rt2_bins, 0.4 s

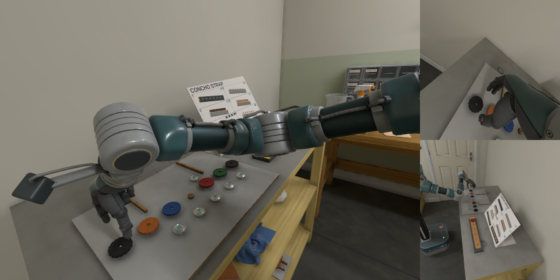R 604 35 76, 1 0 -100, 98 -22 1, 57, tips 16 11 124, 24 82 126, 6 82 125, -10 40 66, -21 39 59. Base. Camera 283 194 352, 47 -80 -37, -88 -47 -9

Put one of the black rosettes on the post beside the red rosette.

0 130 134 111 128 128 128 104 128 128 128 128 128 128 128 128 128 128 128 128 128 128 128 128 128 128
